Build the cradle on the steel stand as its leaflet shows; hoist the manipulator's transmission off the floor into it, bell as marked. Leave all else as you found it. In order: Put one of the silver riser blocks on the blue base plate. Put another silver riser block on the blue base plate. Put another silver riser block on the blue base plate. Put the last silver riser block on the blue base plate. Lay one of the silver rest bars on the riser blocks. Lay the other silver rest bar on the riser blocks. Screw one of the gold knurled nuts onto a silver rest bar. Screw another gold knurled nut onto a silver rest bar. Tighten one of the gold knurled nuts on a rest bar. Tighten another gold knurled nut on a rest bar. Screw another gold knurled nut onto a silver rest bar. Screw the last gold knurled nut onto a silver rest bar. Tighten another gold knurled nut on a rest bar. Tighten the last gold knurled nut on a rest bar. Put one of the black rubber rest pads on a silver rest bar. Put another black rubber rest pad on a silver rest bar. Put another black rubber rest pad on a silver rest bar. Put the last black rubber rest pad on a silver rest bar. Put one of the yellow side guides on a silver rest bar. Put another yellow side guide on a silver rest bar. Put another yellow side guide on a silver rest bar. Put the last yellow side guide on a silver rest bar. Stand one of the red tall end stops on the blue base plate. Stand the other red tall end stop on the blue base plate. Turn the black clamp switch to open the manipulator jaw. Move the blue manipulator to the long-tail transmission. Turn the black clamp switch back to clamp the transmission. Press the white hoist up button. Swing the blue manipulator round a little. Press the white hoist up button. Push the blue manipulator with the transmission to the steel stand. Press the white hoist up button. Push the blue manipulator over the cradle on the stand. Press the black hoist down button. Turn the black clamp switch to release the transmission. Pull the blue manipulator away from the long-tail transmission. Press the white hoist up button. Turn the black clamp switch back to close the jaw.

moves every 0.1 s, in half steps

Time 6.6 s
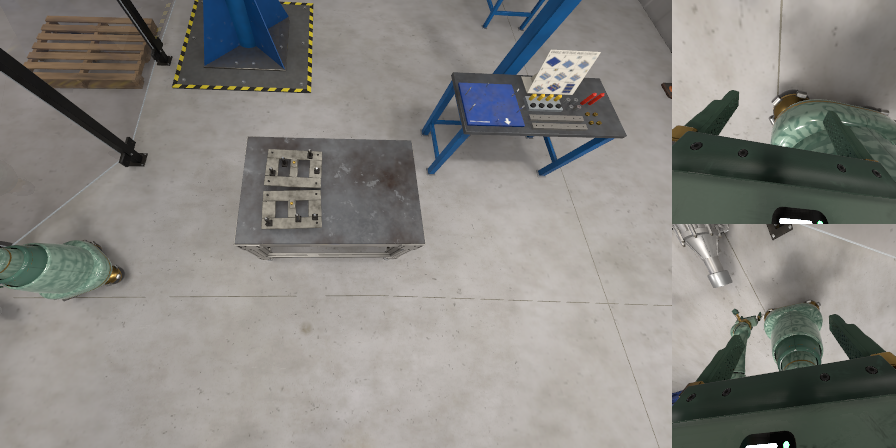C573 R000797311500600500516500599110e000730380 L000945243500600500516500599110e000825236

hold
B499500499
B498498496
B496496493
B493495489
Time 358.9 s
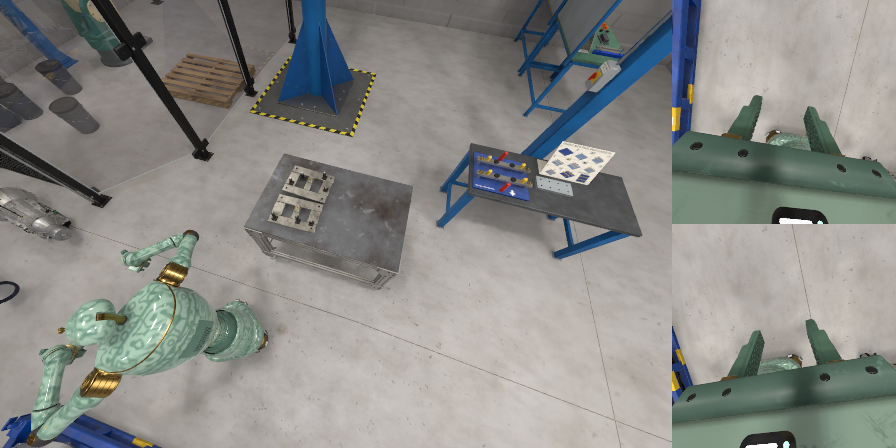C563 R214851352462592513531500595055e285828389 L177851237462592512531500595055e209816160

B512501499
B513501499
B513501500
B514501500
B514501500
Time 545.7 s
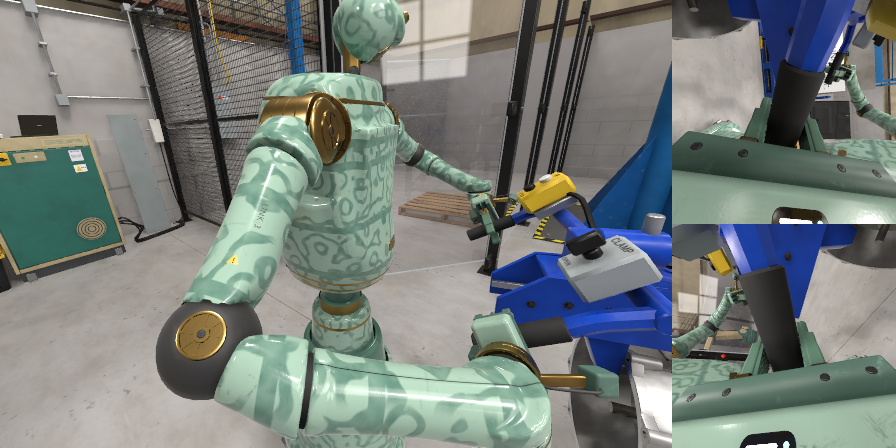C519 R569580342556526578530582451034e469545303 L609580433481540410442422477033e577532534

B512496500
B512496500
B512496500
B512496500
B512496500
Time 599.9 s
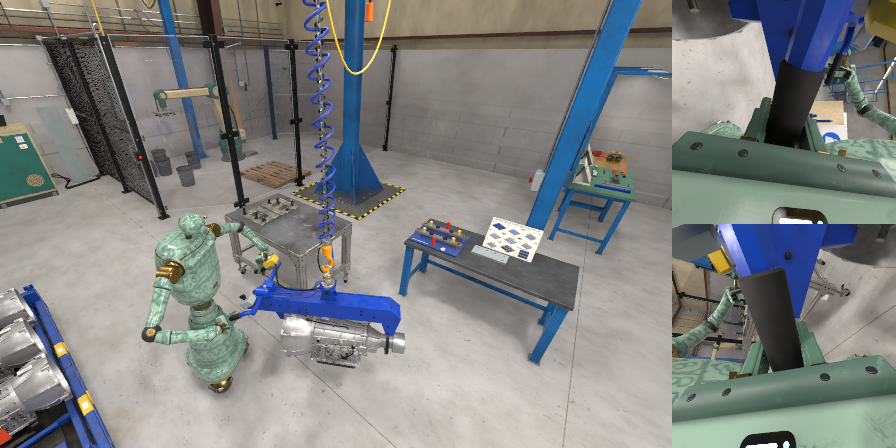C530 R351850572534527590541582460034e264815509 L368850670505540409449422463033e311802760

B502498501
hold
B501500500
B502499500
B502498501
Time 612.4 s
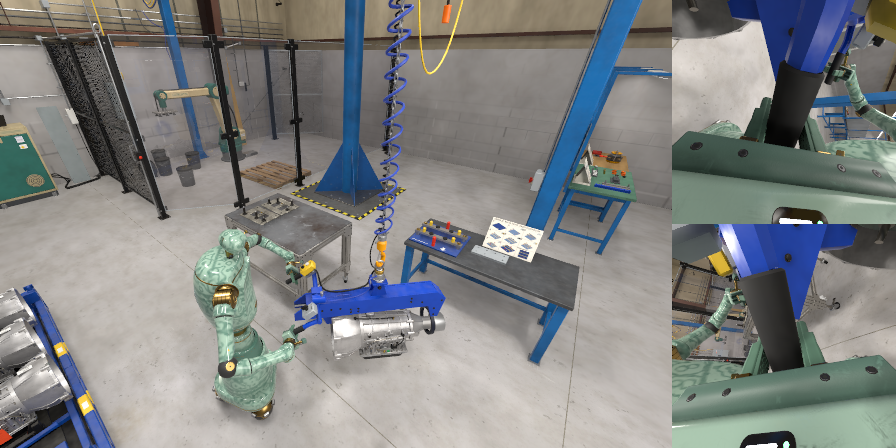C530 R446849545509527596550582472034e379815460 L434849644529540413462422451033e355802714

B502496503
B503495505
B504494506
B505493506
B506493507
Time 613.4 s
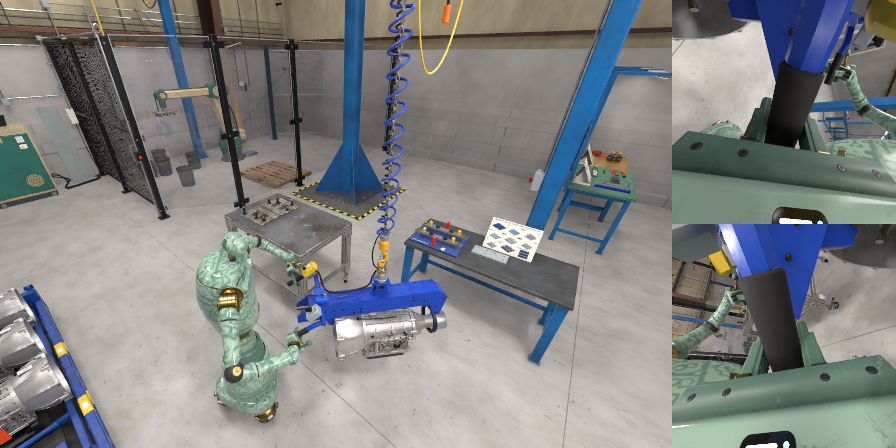C530 R452849542506527596552582474034e389815455 L438850640533540414463422450033e355803708

B505493506
B504493505
B504494504
B504495503
B503496502
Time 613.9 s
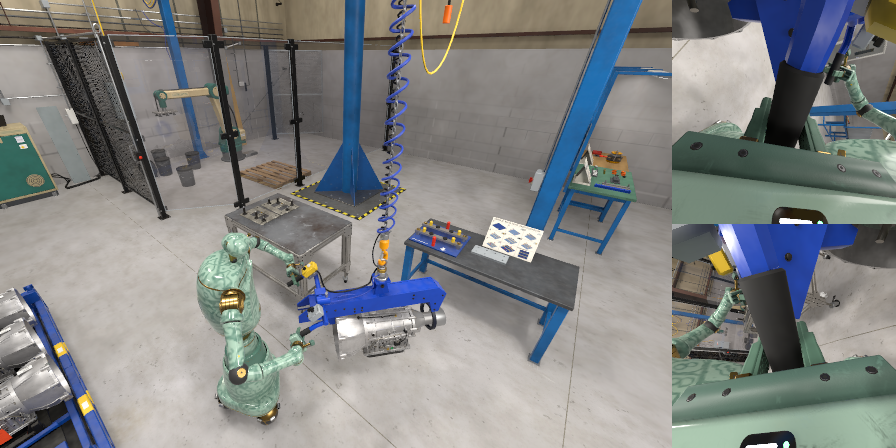C530 R455849542502527596553582476034e395815453 L438850639535540415465422448033e354802705

B501498501
B500499500
B501499500
B501498501
B501497502
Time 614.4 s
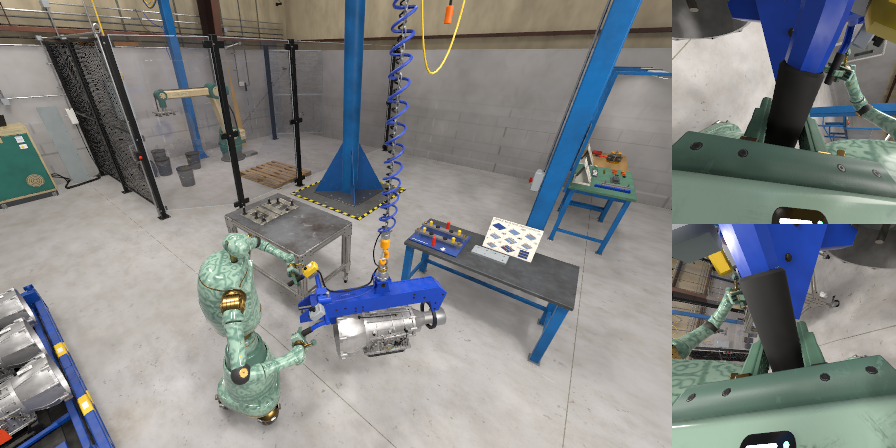C530 R457849542502527596552582476034e397815452 L439850639535540415465422448033e355802704

B502496503
B503495504
B504494505
B505494506
B505493507
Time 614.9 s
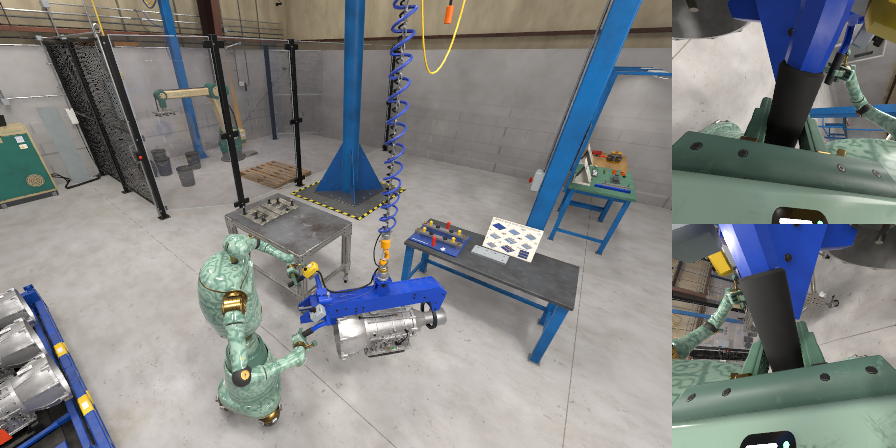C530 R459849540502527596553582476034e400814450 L439850637536540416465422448033e355802702

B506492507
B506492507
B505491508
B505492507
B505492506
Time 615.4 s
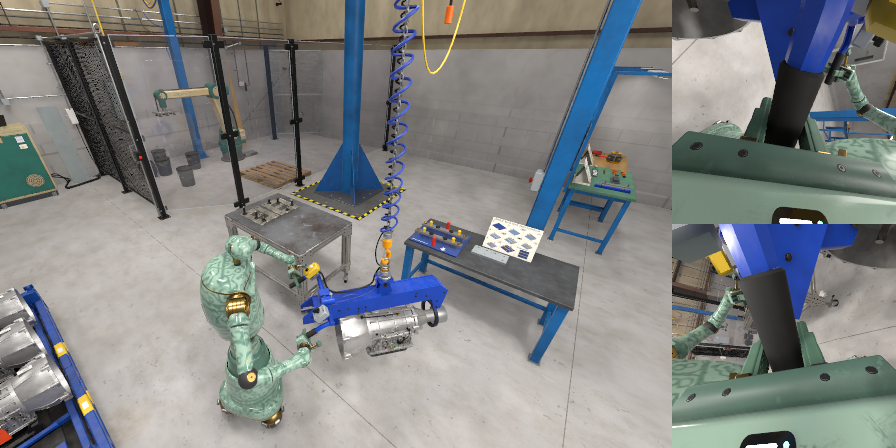C530 R464850539499527596554581478034e407815448 L442851636539540417466422447033e356803698

B505492506
B505493506
B504494505
B503495504
B502496502
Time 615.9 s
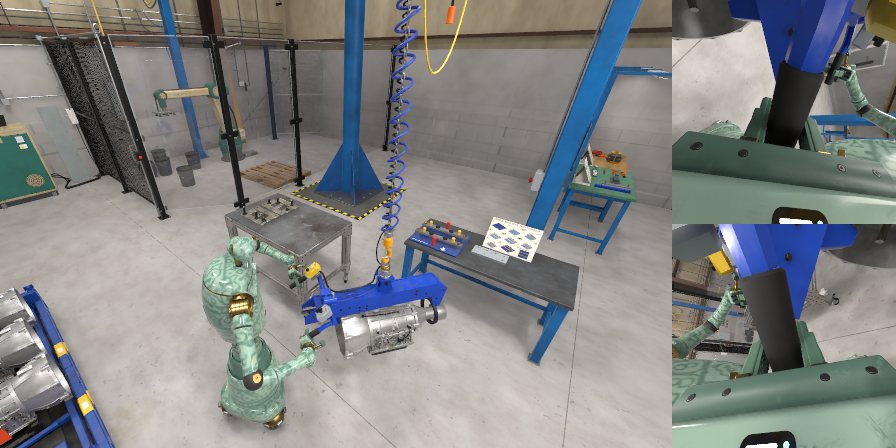C530 R468849539496527596554582480034e413815446 L443850635541540418468422446033e355802695

B502497501
hold
hold
B500499501
B501497502
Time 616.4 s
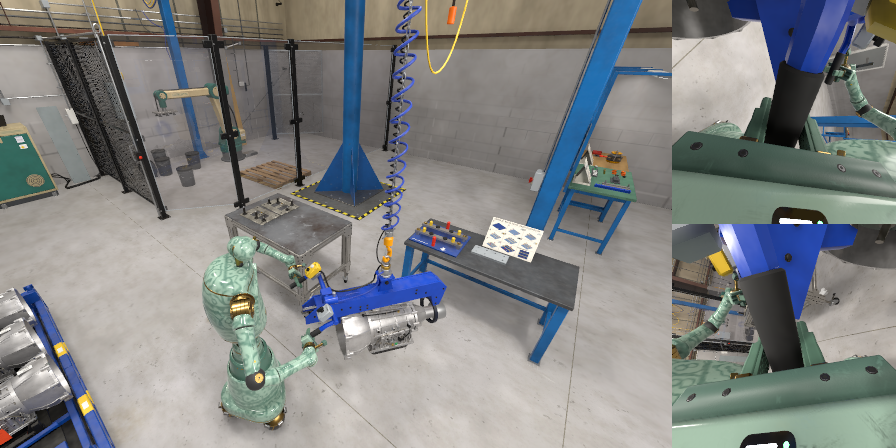C530 R469849539495527596554582480034e415815446 L444850635541540418469422446033e355802694

B503496503
B503495504
B504494505
B505494505
B505493506
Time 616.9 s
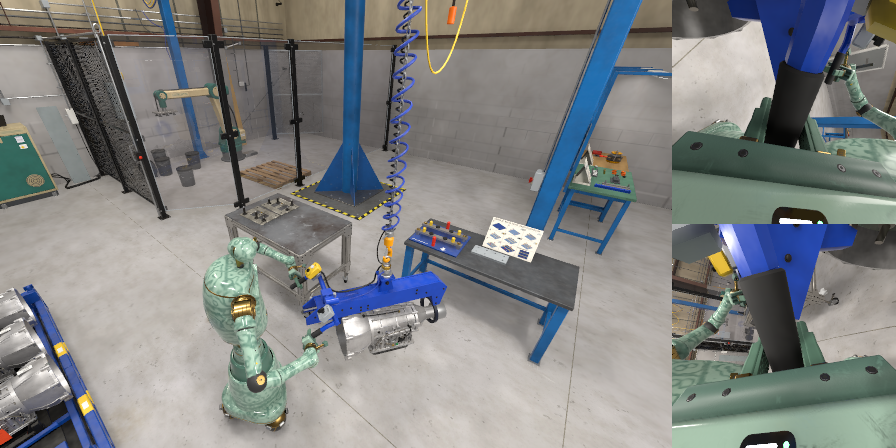C530 R471849538495527596554582480034e418814444 L445850633542540418469422446033e356802692

B505492507
B506491508
B506491508
B505492507
B505493507
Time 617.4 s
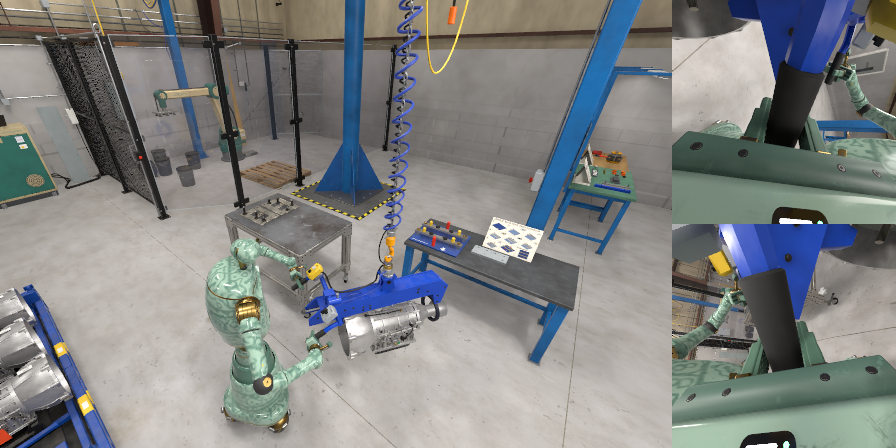C530 R476849537492527596555581482034e425815441 L448851632544540420470422445033e357803687

B505493506
B504493506
B504494505
B503495504
B502496502
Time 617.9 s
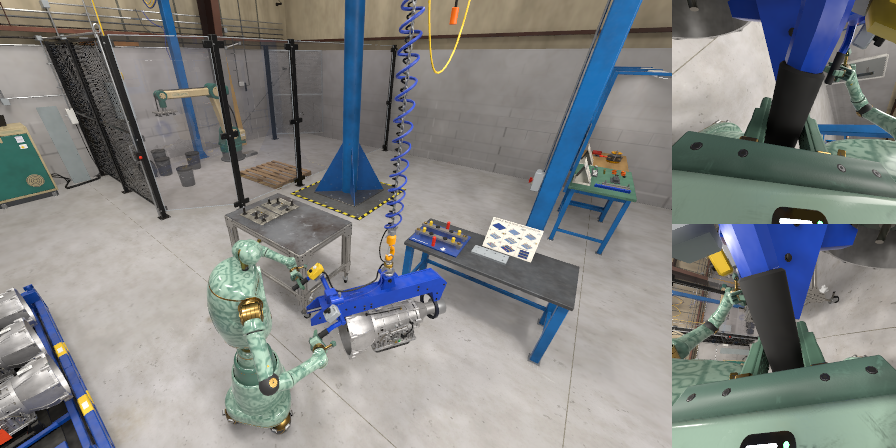C530 R480849537489527596555582483034e432815441 L449850631546540421472422444033e357802685

B502497501
hold
hold
B501498500
B502497502
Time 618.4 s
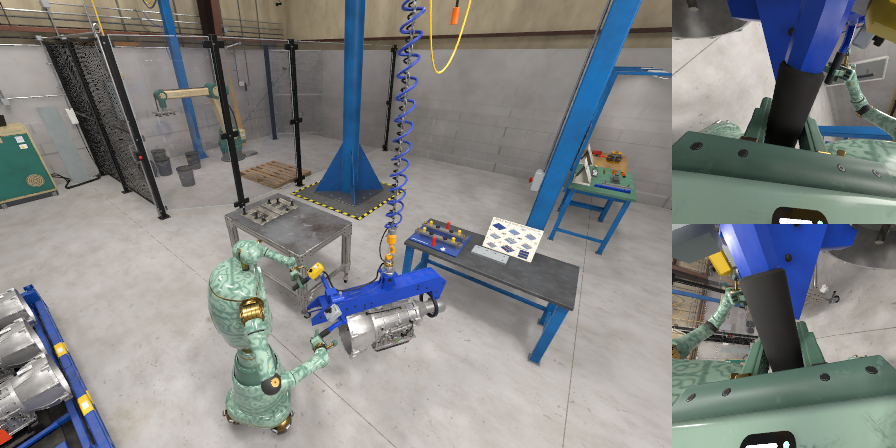C530 R481849538489527596555582484034e434815441 L449850631547540421473422444033e357801684

B502496503
B503495504
B504494505
B504494506
B505493506
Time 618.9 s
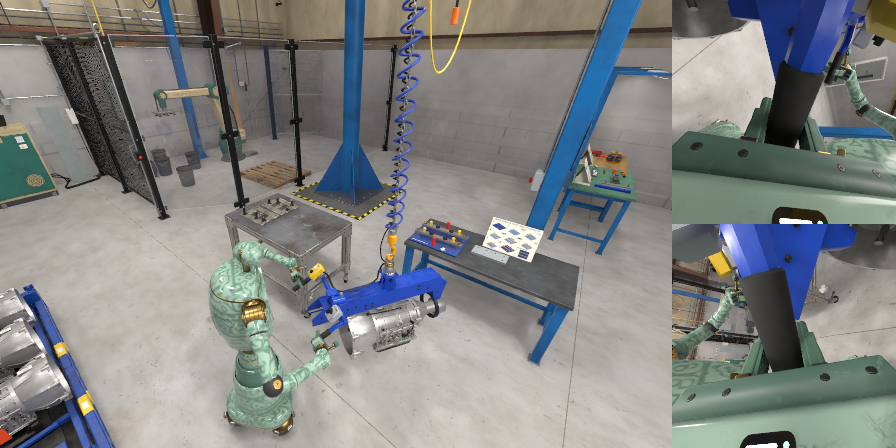C530 R483849536488527596556582484034e437814438 L450850630547540421473422444033e358802682

B506492507
B506492508
B505492508
B505492507
B505492507
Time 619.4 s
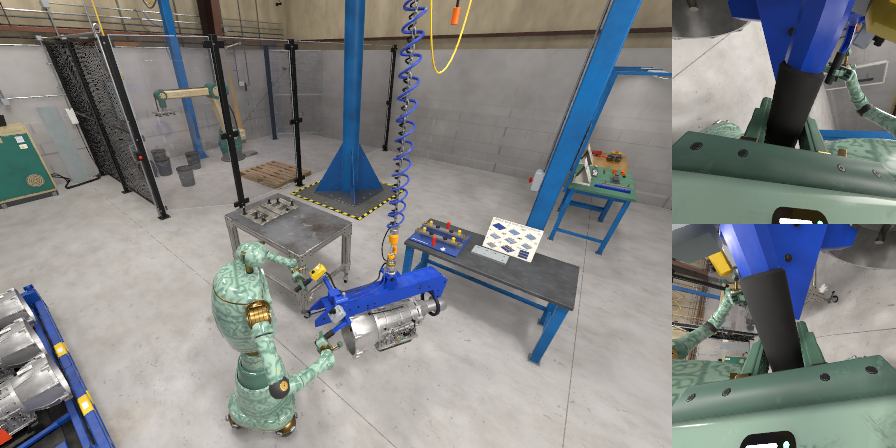C530 R488849535486527595556581485034e444815437 L453851628549540423474422443033e360803678

B505492507
B505493506
B504494504
B503495503
B502496502
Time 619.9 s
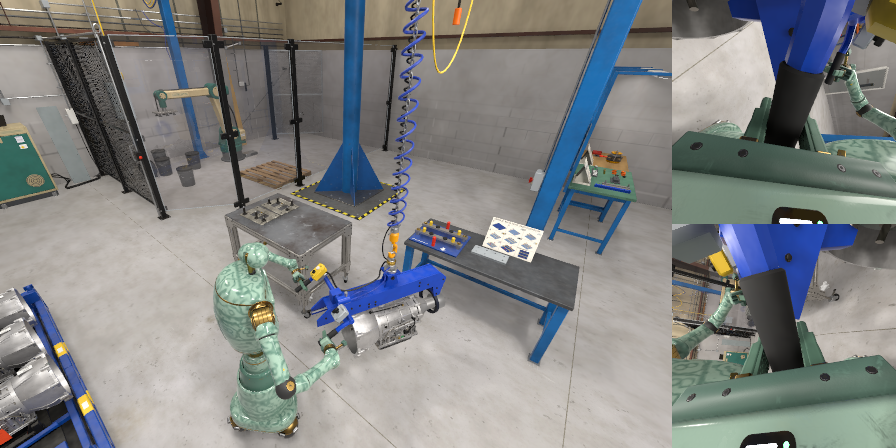C530 R492849536483527595556582487034e451815437 L455850628552540424476422442033e359802675

B501497501
hold
B501499500
hold
B501498502
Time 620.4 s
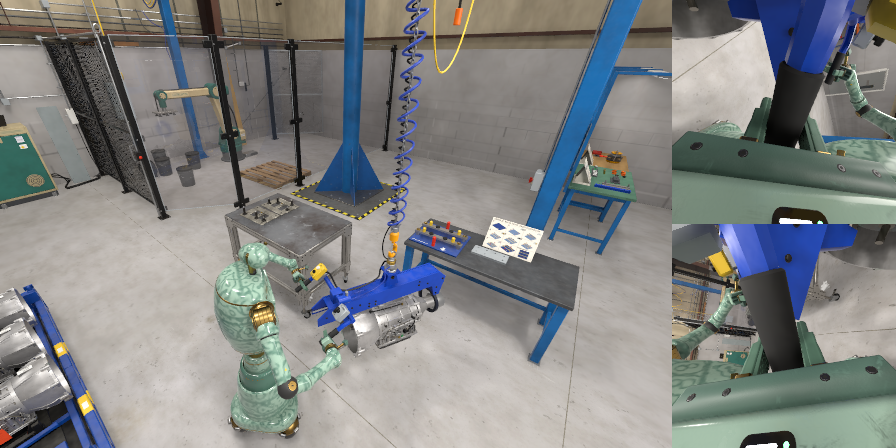C530 R494849536482527595556582487034e453815437 L455850628552540425477422442033e359801674

B502496503
B503495504
B504494505
B505493506
B505493507
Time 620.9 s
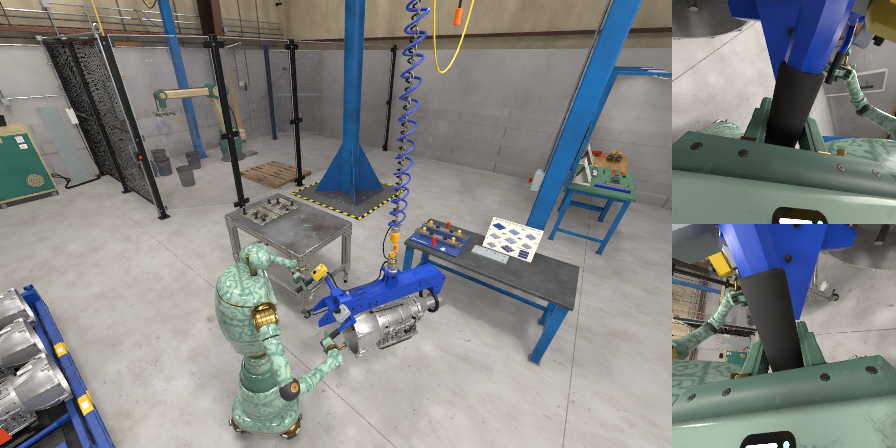C530 R495849535482527595557582488034e456814434 L456850626553540425477422442033e361802672

B506492507
B506491507
B505492508
B505492508
B505492507
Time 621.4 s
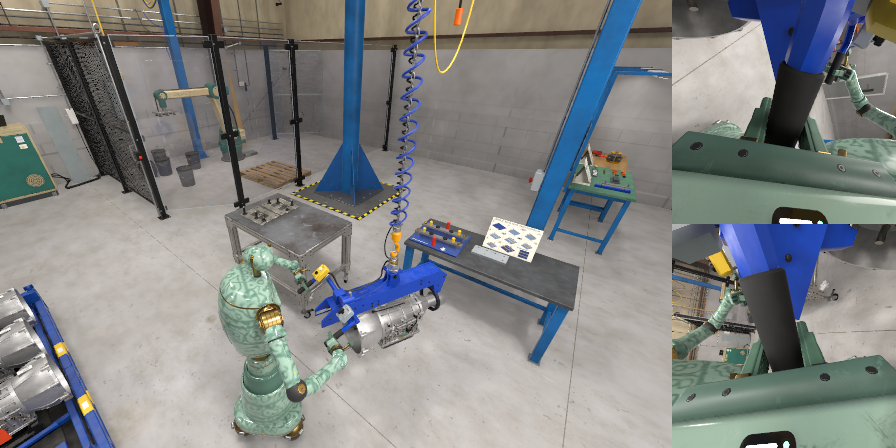C530 R501849535480527594557581489034e463815434 L460851625554540426478422442033e362803668

B505492506
B505493506
B504494505
B503495503
B503496502
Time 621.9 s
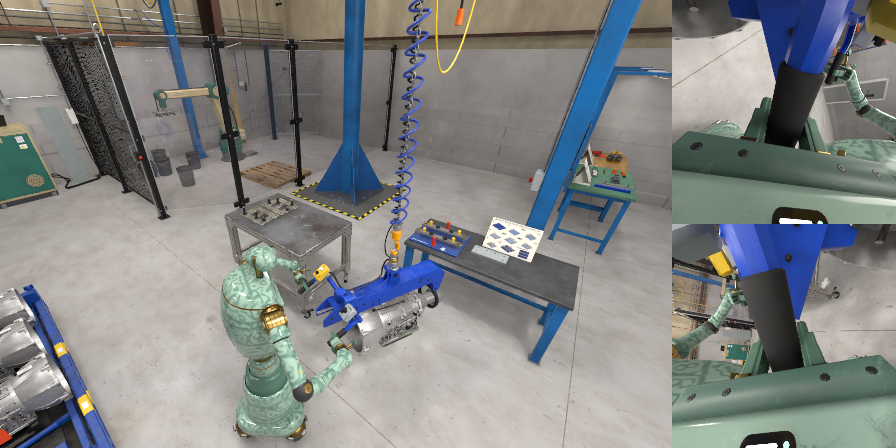C530 R505849536476527593557582491034e470815434 L461850625557540428480422441033e362802665

B502497502
hold
hold
B501499500
B501497501
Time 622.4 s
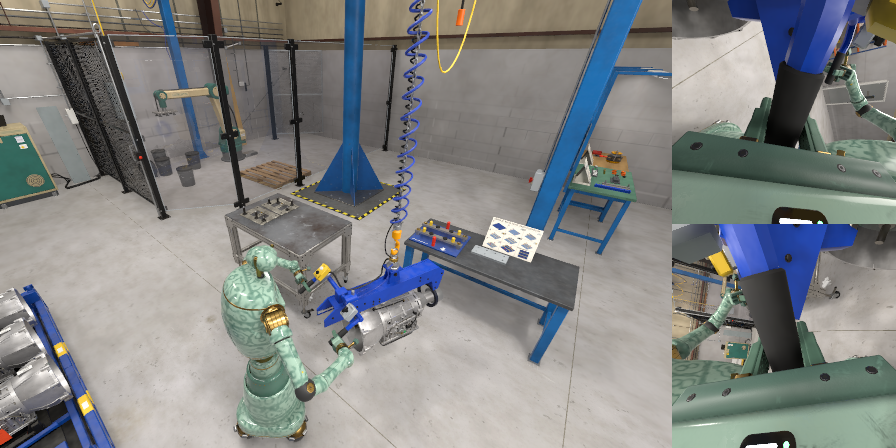C530 R506849537476527593557582491034e472815434 L461850625557540428481422441033e363801665

B502496502
B503495504
B504494505
B505493506
B505493507
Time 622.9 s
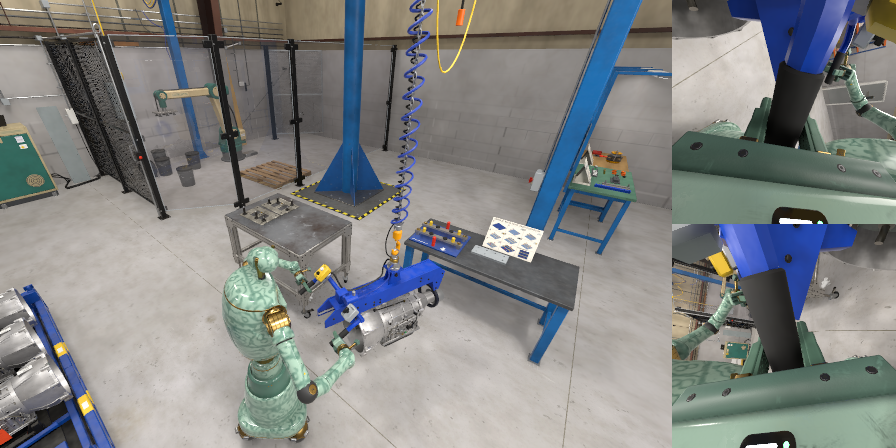C530 R508849535476527593557582491034e475814432 L462850623558540429481422441033e364802662

B505493507
B506492507
B506492508
B505492508
B505492507
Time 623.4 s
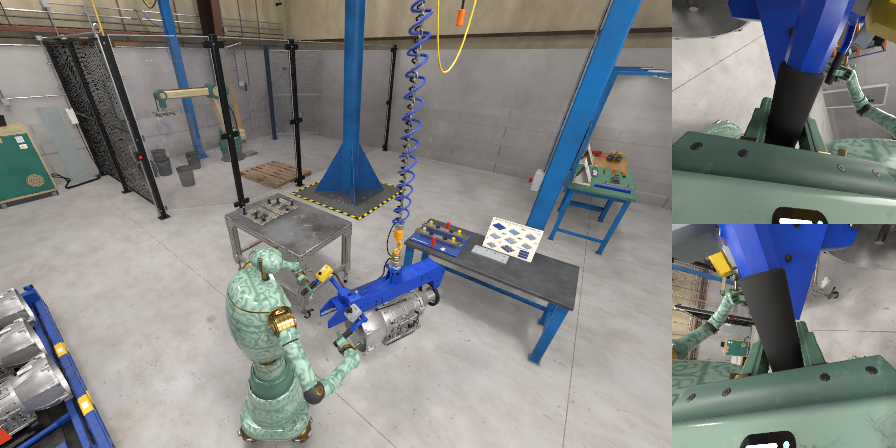C530 R513849535473527593558581493034e483815431 L466851623559540430482422440033e366803659

B505492506
B504493506
B504494505
B503495503
B502496502
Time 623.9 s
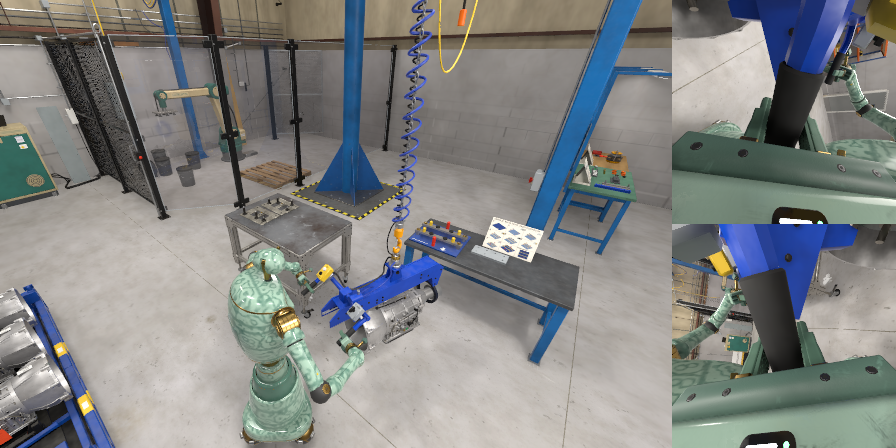C530 R517849537470527592557582495034e489815432 L467850622561540432484422440033e366802656

B502497502
hold
B500499500
B501498500
B502497501
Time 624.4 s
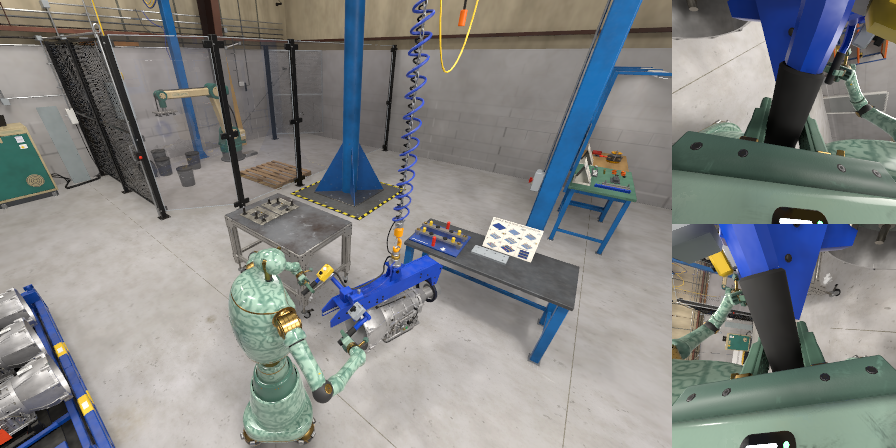C530 R518849537469527591557582495034e491815432 L467850622562540433485422440033e367801655

B502497502
B503496504
B504494505
B504493506
B505493507
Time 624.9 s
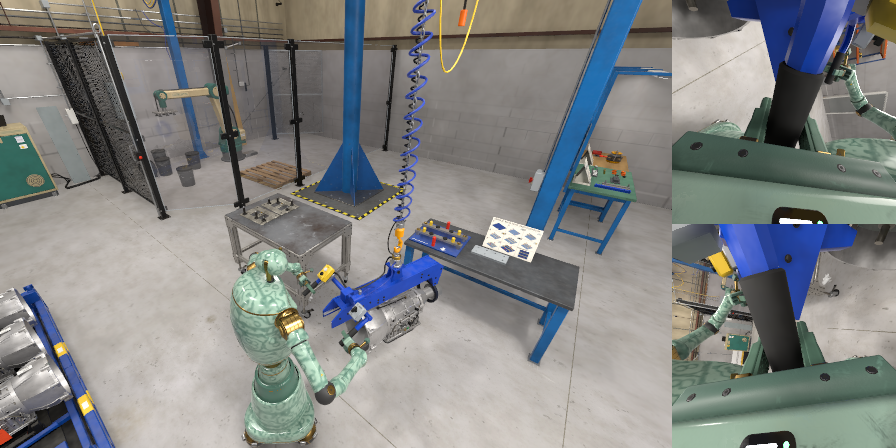C530 R520849536469527591558582495034e495814431 L469850621562540433485422440033e368802653

B506492507
B506492508
B505492508
B505491507
B505492507
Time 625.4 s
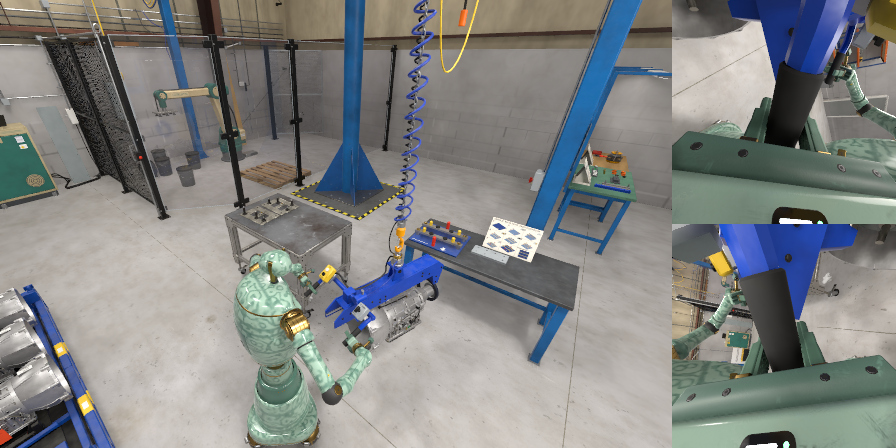C530 R525849536467527590558581497034e502815431 L472850620564540434486422439033e370803649

B505493507
B505493506
B504494504
B503495503
B502496503
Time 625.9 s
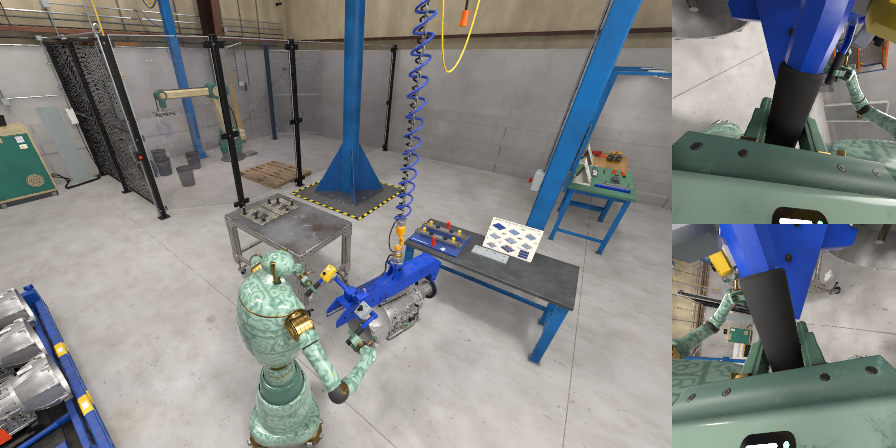C530 R529849538464527589558582499034e509815432 L474850620566540436489422439033e371802647

B502497502
hold
hold
B500498500
B501497501
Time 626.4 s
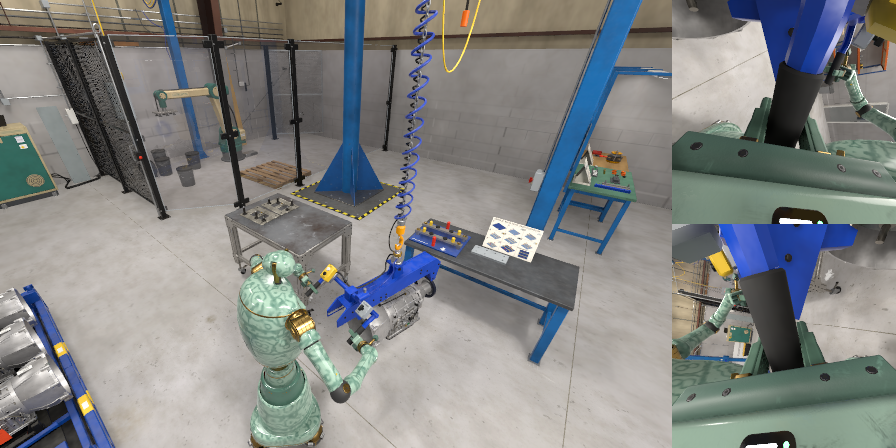C530 R530849538463527589557582499034e511815432 L474849620566540437489422439033e371801646

B502496503
B503495504
B504494505
B505494506
B505493507
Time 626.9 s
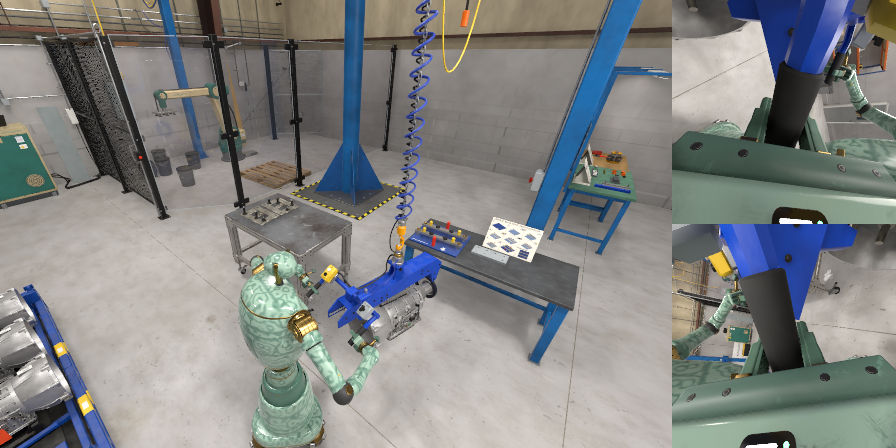C530 R532849537463527589558582499034e514814431 L476850619567540437489422439033e373802644

B505492507
B506492508
B506492508
B506492507
B505492507
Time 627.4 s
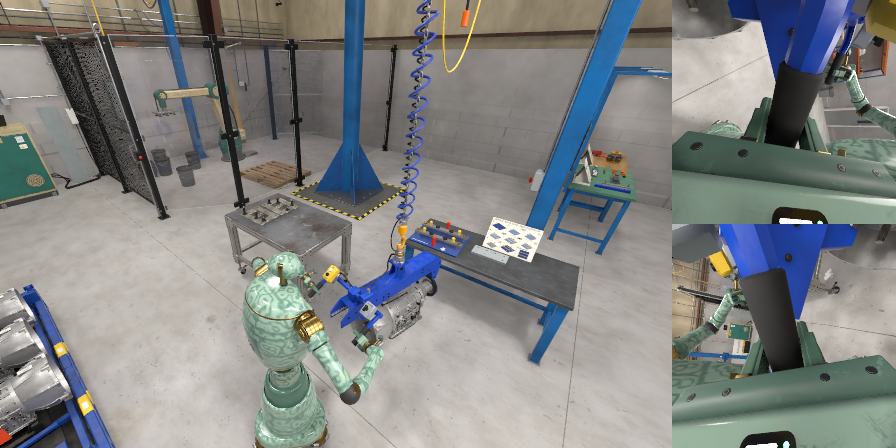C530 R537849538461527588558582501034e521815431 L479850618568540439490422438033e375803641

B505492507
B504493506
B504494504
B503495503
B502496503
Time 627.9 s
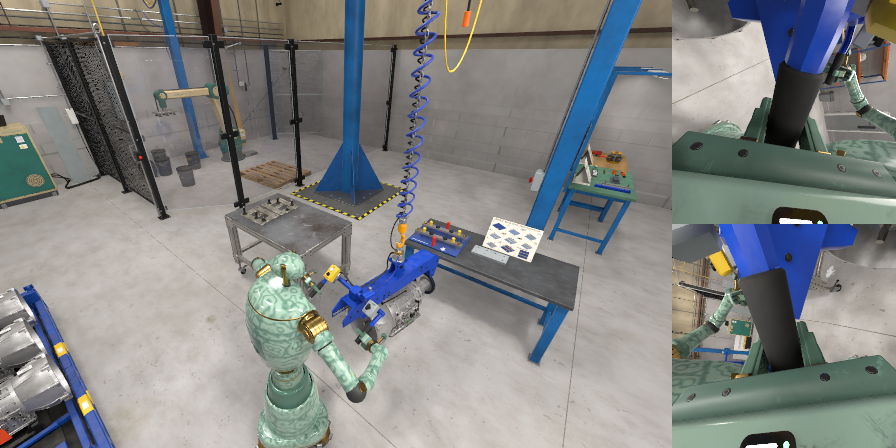C530 R541849540458526587557582503034e528815433 L480849618570540441493422438033e376801638

B502497502
hold
hold
B500499500
B501497501
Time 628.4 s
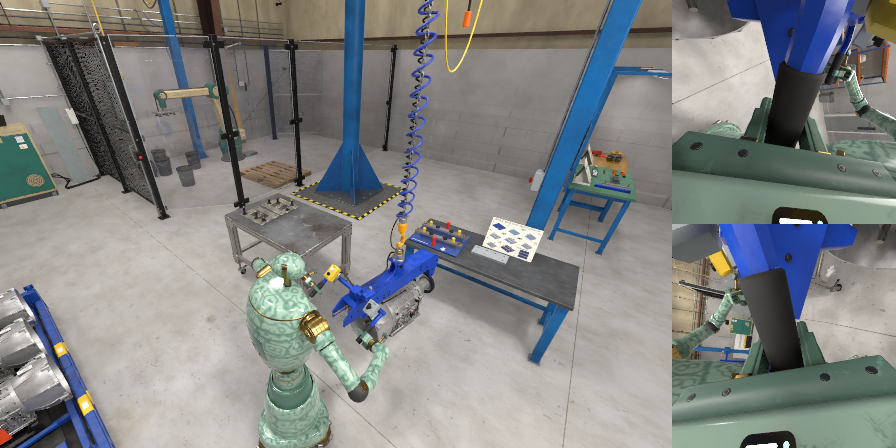C530 R542849540457526586557582503034e530815433 L481849618570540441493422438033e376801637

B502496502
B503496503
B504495505
B504494506
B505493507
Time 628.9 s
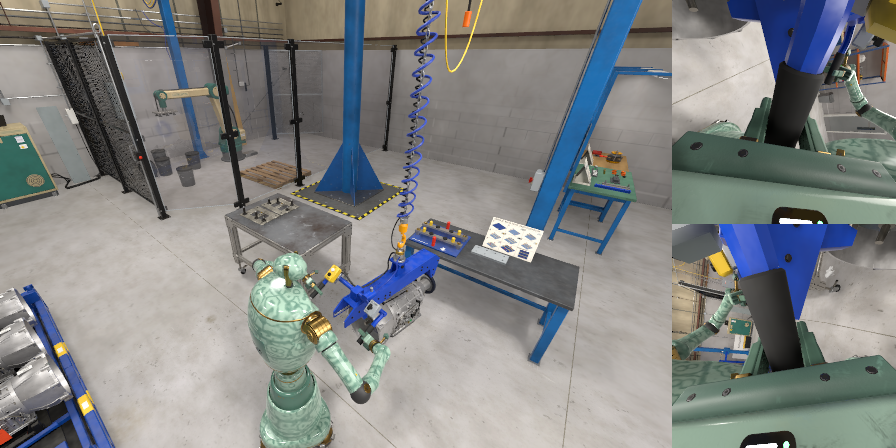C530 R544849539458527586558582503034e533814432 L483850617571540441493422438033e378802635

B506492508
B506491508
B507490509
B507489510
B507489510
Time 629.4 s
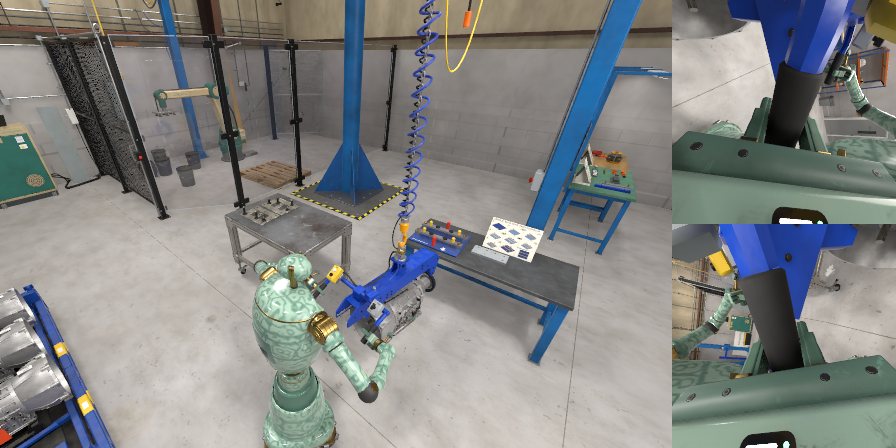C530 R550849541455527585558582505034e541814433 L486850617572540444495422438033e381803632

B508488510
B508487510
B509487511
B509487511
B509486510
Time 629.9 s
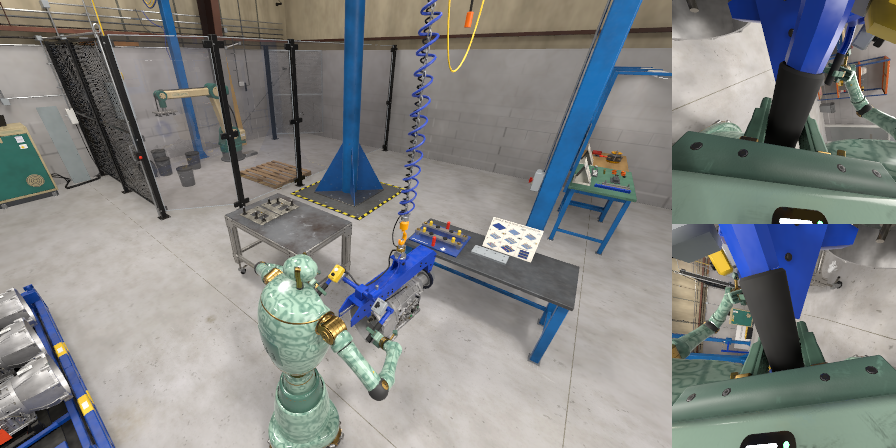C530 R557849543450526583557582508034e553815436 L490849616575540448498422437033e384802627

B509485511
B509486511
B509486511
B509486511
B509486511
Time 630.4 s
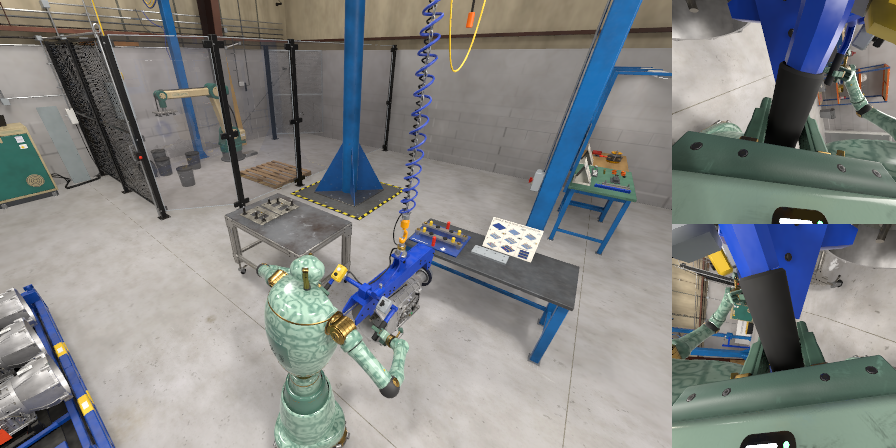C530 R565849546447526581556582510034e566815438 L495849616577540451501422437033e388802622

B509486512
B508487511
B508487511
B509488511
B508488511
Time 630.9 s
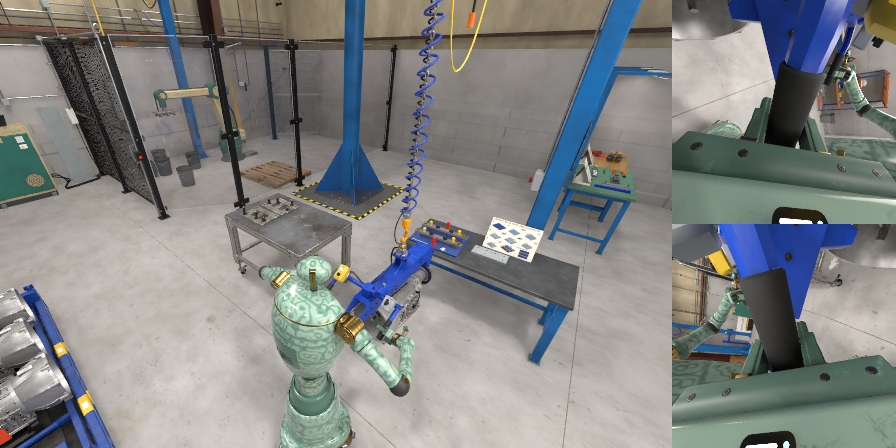C530 R572849548444527579556582512034e577814440 L499849616579540453503422437033e393802617

B507489510
B507490509
B507490509
B506491508
B505492507
